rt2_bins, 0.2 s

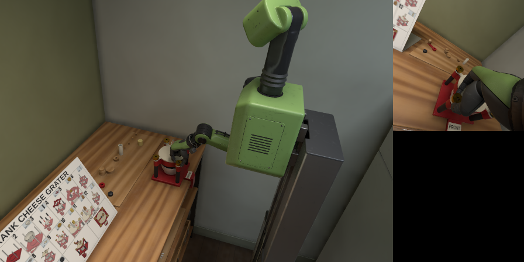R 362 -234 1004, 0 -3 -100, 98 -22 0, 14, tips 15 26 124, 15 65 126, 7 45 63, -10 43 56. Base. Camera 75 717 1849, 18 -81 -56, -96 -28 9

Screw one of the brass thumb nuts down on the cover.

0 128 128 128 128 128 128 255 128 124 129 128 132 129 128 128 129 128 127 129 128 128 128
